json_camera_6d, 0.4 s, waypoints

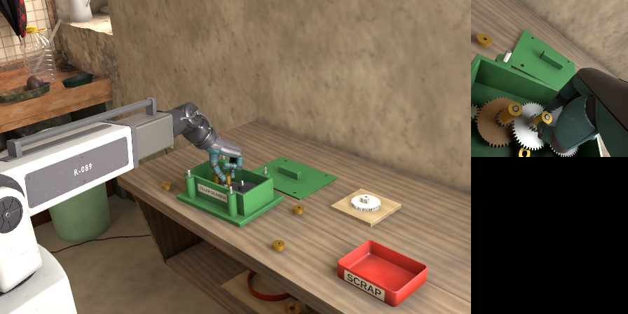R -21 51 1472, 7 90 43, 89 -25 38, 0, tips 15 33 121, 16 60 122, 7 34 81, -8 30 74, -17 31 65. Base. Camera 743, -7 -90 -42
{"arm": {"position": [-0.021, 0.051, 1.472], "rotation": [-0.448, -0.352, 0.822, 0.891, -0.251, 0.378], "gripper": 0.000, "thumb": [0.015, 0.033, 0.121], "index": [0.016, 0.060, 0.122], "middle": [0.007, 0.034, 0.081], "ring": [-0.008, 0.030, 0.074], "little": [-0.017, 0.031, 0.065]}, "base": [0.000, 0.000, 0.000]}

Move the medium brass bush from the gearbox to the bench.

{"arm": {"position": [-0.022, 0.041, 1.468], "rotation": [-0.448, -0.352, 0.822, 0.891, -0.251, 0.378], "gripper": 0.000, "thumb": [0.016, 0.049, 0.116], "index": [0.018, 0.046, 0.118], "middle": [0.007, 0.032, 0.075], "ring": [-0.008, 0.028, 0.068], "little": [-0.016, 0.030, 0.060]}, "base": [0.000, 0.000, 0.000]}
